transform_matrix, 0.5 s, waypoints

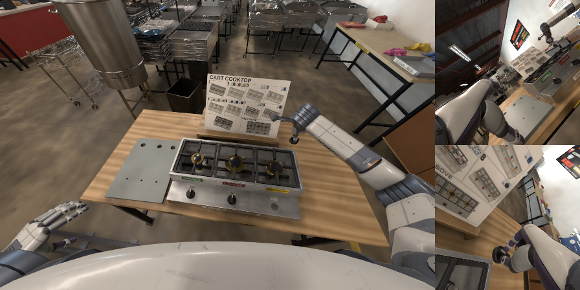R 580 -373 1002, -11 -23 -97, 89 -45 0, 2, tips 15 34 125, 16 57 126, 7 44 68, -10 41 60, -22 40 54. L 208 438 1011, 56 -32 -76, -66 38 -65, 96, tips 15 12 123, 21 -106 124, 4 -106 125, -13 -107 121, -28 -104 102. Base. Head 0 52. Camera 125 -2 1523, 62 0 -79, 0 -100 0
right matrix: 0.433 0.894 -0.112 0.580 0.865 -0.447 -0.227 -0.373 -0.253 0.001 -0.967 1.002; gripper: 0.002; thumb: 0.015 0.034 0.125; index: 0.016 0.057 0.126; middle: 0.007 0.044 0.068; ring: -0.010 0.041 0.060; little: -0.022 0.040 0.054
left matrix: -0.494 -0.664 0.561 0.208 -0.869 0.377 -0.319 0.438 0.000 -0.645 -0.764 1.011; gripper: 0.096; thumb: 0.015 0.012 0.123; index: 0.021 -0.106 0.124; middle: 0.004 -0.106 0.125; ring: -0.013 -0.107 0.121; little: -0.028 -0.104 0.102
base: 0.000 0.000 0.000
head: 0.001 0.906

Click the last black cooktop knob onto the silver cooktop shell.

right matrix: 0.433 0.894 -0.114 0.580 0.864 -0.447 -0.230 -0.371 -0.256 0.001 -0.967 1.003; gripper: 0.000; thumb: 0.016 0.040 0.124; index: 0.017 0.051 0.124; ring: -0.010 0.042 0.059; little: -0.021 0.041 0.054
left matrix: -0.494 -0.664 0.561 0.208 -0.869 0.376 -0.320 0.440 0.002 -0.646 -0.763 1.011; ring: -0.013 -0.107 0.122; little: -0.029 -0.105 0.102
base: 0.021 0.146 -0.247
